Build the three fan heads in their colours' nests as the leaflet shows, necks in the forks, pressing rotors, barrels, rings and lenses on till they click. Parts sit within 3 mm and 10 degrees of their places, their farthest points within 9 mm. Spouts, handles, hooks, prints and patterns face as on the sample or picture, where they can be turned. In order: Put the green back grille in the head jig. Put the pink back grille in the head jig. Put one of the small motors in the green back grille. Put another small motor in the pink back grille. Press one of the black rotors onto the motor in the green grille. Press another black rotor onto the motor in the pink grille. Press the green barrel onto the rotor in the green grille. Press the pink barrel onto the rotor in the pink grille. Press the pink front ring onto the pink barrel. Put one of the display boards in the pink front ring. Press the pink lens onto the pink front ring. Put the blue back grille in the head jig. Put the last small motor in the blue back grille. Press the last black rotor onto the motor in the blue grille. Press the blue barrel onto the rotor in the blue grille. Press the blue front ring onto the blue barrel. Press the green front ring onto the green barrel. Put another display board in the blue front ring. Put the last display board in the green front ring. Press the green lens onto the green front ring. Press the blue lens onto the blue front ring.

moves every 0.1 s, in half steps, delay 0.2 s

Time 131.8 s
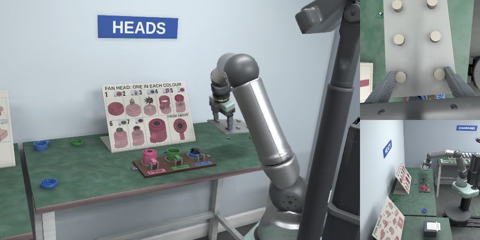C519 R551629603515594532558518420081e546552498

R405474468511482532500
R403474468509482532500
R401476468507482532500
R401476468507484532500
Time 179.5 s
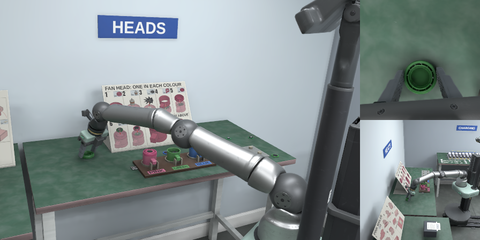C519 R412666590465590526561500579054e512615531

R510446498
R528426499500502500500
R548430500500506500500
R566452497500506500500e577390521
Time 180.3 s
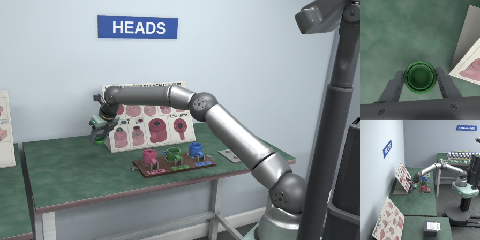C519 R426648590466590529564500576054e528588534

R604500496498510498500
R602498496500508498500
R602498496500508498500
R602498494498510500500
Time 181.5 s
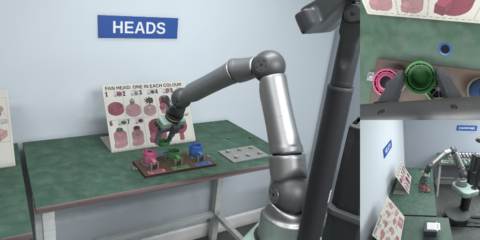C519 R496647587473590535580501560054e573550516

R514516499
R504510500
hold
hold
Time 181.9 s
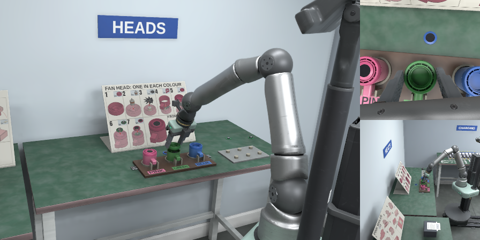C519 R502650587475590535581500559054e575549515

R500500500500500500490
R500506500
R498512502
R498514502
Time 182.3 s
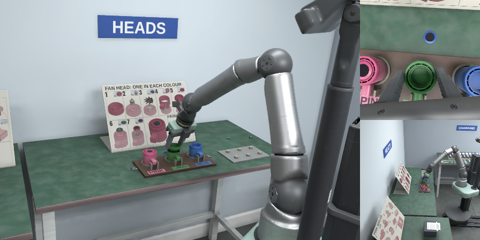C519 R502650587475590535581500559054e574549516

R500514500
R502516498
R500518500
R502524498
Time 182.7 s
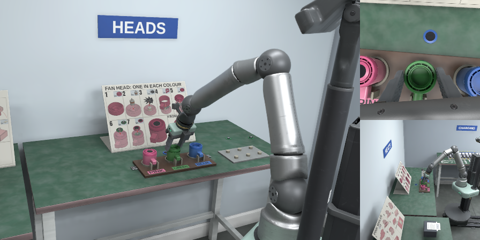C519 R502653587475590535581500559053e573550517

R502530498
R502532498
hold
hold
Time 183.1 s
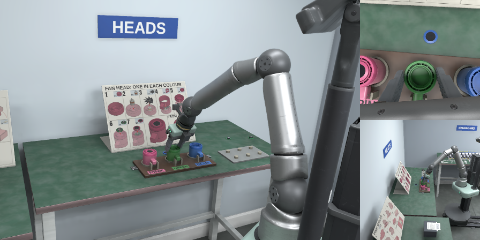C519 R502653587474589537581500559053e573550517

R500516500
R500504500496502498514
R500500500
hold
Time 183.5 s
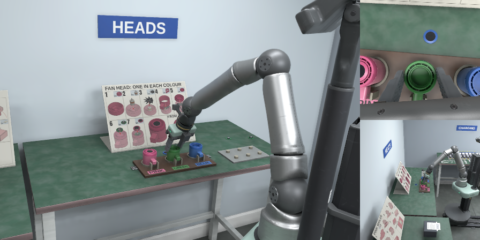C519 R502653588474590536581500559053e573550517

hold
R500496502
R506480506
R515464515498504498500
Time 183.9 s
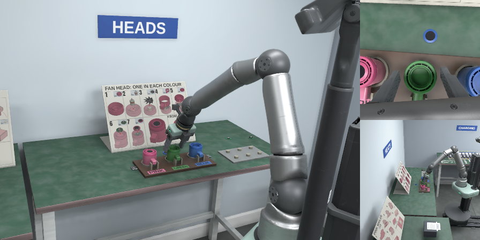C519 R502653588475590535581500558067e573550517

R538466541496512496500
R559480566492518494473
R571496577490520494500
R573508579490522496500
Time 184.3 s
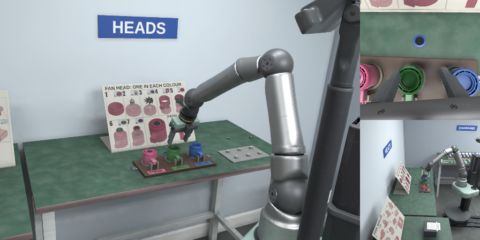C519 R510647596480592534586500551062e576550518

R575514579492522496500e518526551
R575514579492522494500
R573514579490522494500
R571514577490522496500
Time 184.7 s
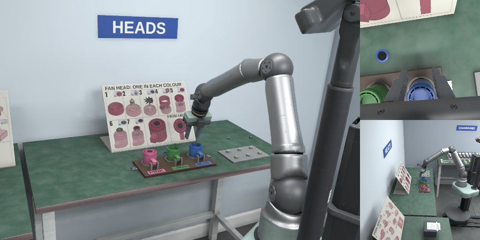C519 R524649612487594530592500539040e579554526

R573514577490522498500
R571514577490522498500
R571514579490522496500
R571514577490520496500
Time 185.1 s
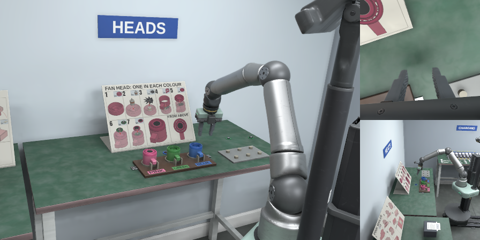C519 R540651629494597524597501522040e582562538

R571514577490520498500e516566561
R573514577490522500500e516576563
R571516577492522500500e508588564
R567516576492520498500
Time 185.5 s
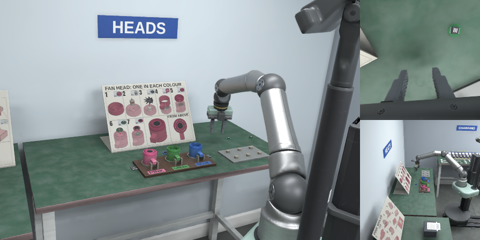C519 R556654646499599516600500506040e584575551

R554518562492516500500
R542522548494512500500
R527520531498508500500
R515522517500504500500
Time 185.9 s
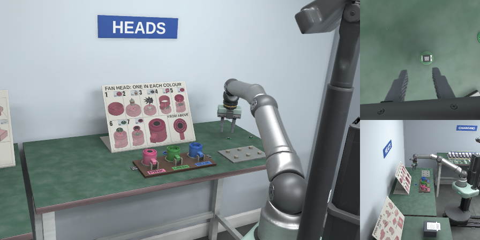C519 R569658661500600509600500492040e584597565

R506510506
R500506502
hold
hold
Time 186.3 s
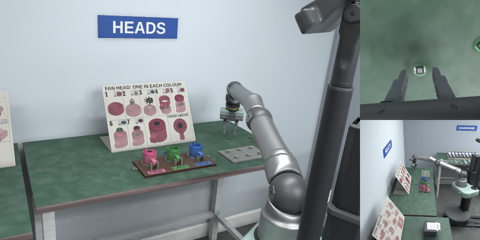C519 R572662664500600508599500490040e583611570

R500514502500502500487
R500526502
R500528502
R500518500
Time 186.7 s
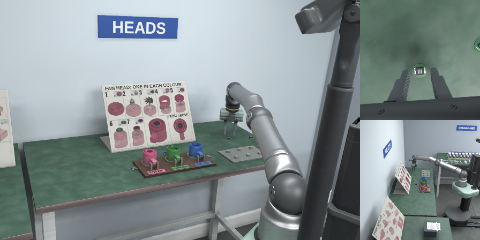C519 R572665664501600508599500489027e583611570

R500510500
hold
hold
R500500500500502500481
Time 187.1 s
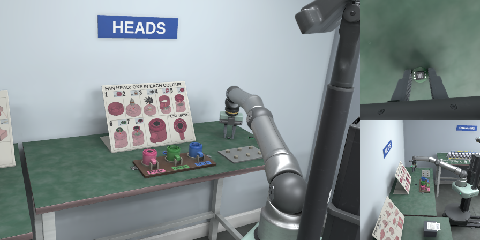C519 R572668664501600508599500489027e583611570

hold
hold
hold
R496490494500502500496
R489474484500506500504
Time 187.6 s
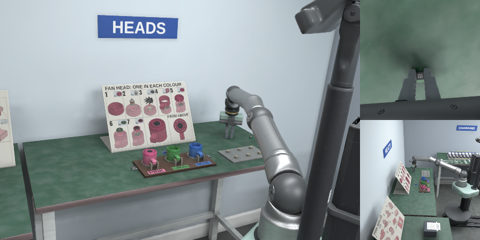C519 R572668664501600508599500488013e583611570

R477462467500514500500
R460462443500524500500
R447466426500532500500
R443472416500536500500
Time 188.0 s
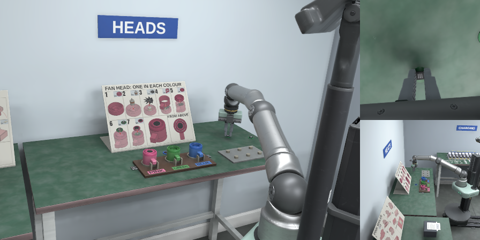C519 R569662659501600508598500480012e583594564

R441478414498536500500
R441478414498536500500e478430445
R441478414498538500500e478438445
R441478414498538500500e474444443
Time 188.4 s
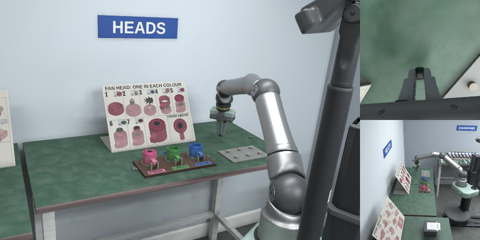C519 R558657643503600508591500458012e580578554

R439478414498536500500e472450443
R439478414500536500500e472456443
R441478416500538500500e474460445
R443480416498538500500
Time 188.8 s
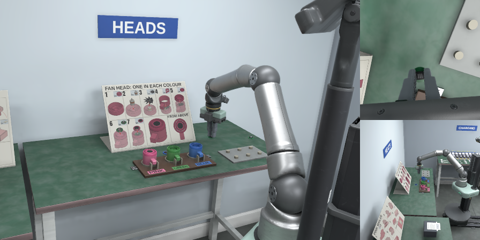C519 R544652624505600506575500434012e574565541

R445486422498534500500
R451494434500528500500
R466504451500522500500
R481512473500512500500
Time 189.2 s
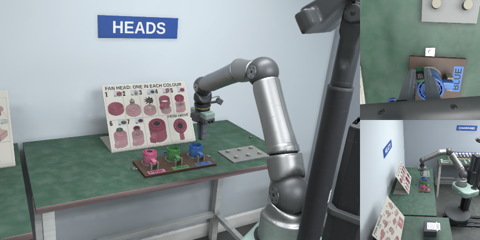C519 R530647604507600504552500414012e568556527

R492514488498504500500
R498508498
hold
hold
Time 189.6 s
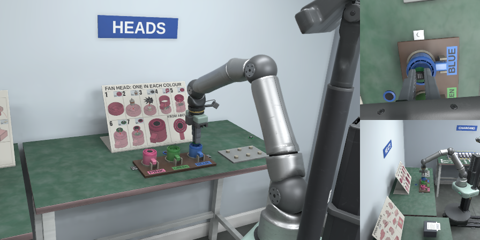C519 R527650598507600503544500410012e566556526

R502504500
R504508500
R504510500
R502510500
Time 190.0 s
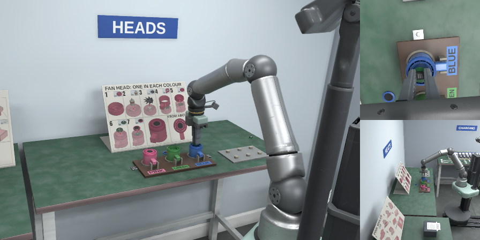C519 R527650598507600503545500410012e567556526

hold
hold
hold
hold
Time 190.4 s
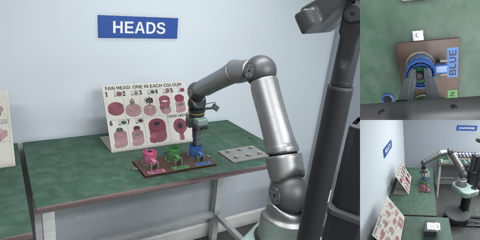C519 R527652598507600503545500410012e566556526

R500500500500498500510
R500500500500498500507
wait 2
R502498500
R510486508502500500500
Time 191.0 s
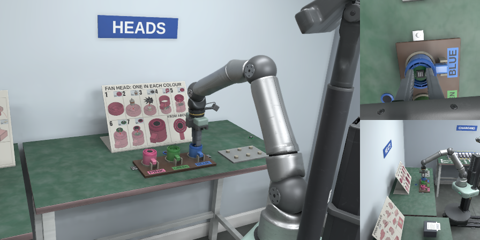C519 R527652598507600503545500411019e567556526

R523474521
R546480544502496496500
R566494564502494494521
R575504571502496494500e523520537
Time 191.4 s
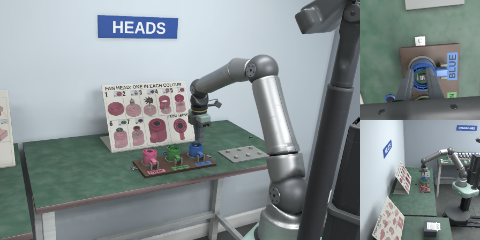C519 R533648604508600505546500411019e568556527

R577508573504496496500
R577512575504494496500
R577512573504494494500
R577512573504494494500
